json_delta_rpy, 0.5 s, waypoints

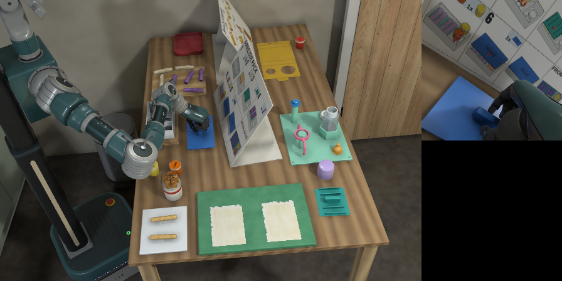R 502 -260 827, 1 1 -100, 87 -50 0, 11, tips 15 28 124, 15 66 126, 7 43 74, -10 40 66, -22 39 59. Base. Camera -43 -1378 1995, 33 63 -71, 84 -53 -8

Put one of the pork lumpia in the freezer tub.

{"arm": {"position": {"x": -0.5, "y": 2.9, "z": 50.8}, "rotation": {"roll": 0.0, "pitch": 0.0, "yaw": 1.0}, "thumb": {"thumb_x": -0.1, "thumb_y": -0.5, "thumb_z": 0.0}, "index": {"index_x": -0.1, "index_y": 0.8, "index_z": 0.0}, "middle": {"middle_x": -0.1, "middle_y": 0.1, "middle_z": 0.2}, "ring": {"ring_x": 0.0, "ring_y": 0.0, "ring_z": 0.1}, "little": {"little_x": 0.1, "little_y": -0.5, "little_z": 0.3}}}
